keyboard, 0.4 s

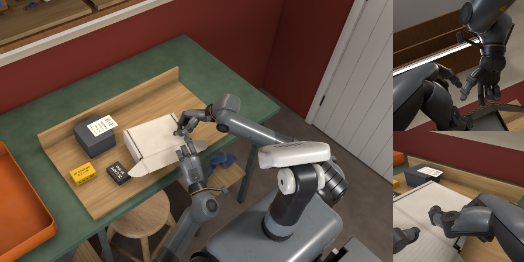R 19 1068 899, -33 90 -30, -67 0 75, 0, tips 77 44 99, 24 57 123, 6 44 75, -13 40 67. L 25 1043 807, -33 27 91, 21 95 -21, 39, tips 17 -8 123, 27 -84 125, 6 -44 75, -13 -40 66. Base. Camera 1167, 5 76 65, 100 -6 0

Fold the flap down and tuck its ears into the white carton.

L> a5 r29 w10 x4 thumb -1 -1 0
